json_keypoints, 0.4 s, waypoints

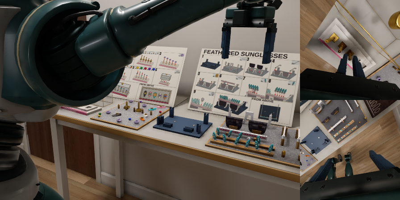R 489 -257 296, 0 0 -100, 0 -100 0, 110. L 304 449 64, 0 0 -100, 80 -60 0, 17. Base. Camera -120 -647 376, 58 76 -28, 79 -61 1
{"right": {"points": [489.4, -257.4, 416.0, 489.3, -192.4, 296.0, 489.2, -322.4, 296.0]}, "left": {"points": [304.1, 448.4, 183.6, 318.8, 437.6, 63.6, 289.7, 459.7, 63.6]}, "base": [0.0, 0.0, 0.000]}

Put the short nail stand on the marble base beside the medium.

{"right": {"points": [489.3, -257.2, 416.7, 489.2, -192.2, 296.7, 489.3, -322.2, 296.7]}, "left": {"points": [337.3, 410.1, 226.0, 356.3, 402.6, 106.1, 318.9, 418.0, 106.0]}, "base": [0.0, 0.1, 0.000]}
